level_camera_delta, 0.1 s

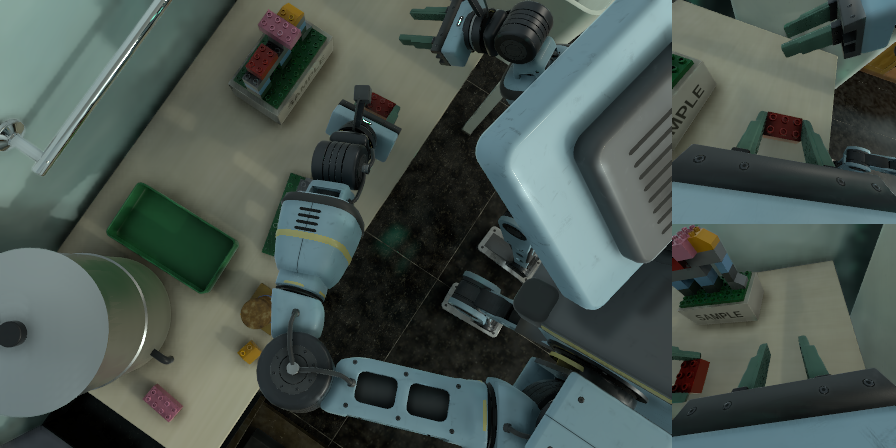R 127 934 439, -74 58 33, 40 0 92, 41. L 69 946 299, 34 67 65, 89 0 -46, 46. Base. Camera 1014, -1 100 9, 100 1 0

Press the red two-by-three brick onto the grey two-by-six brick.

R500500500 L485483479500481500490
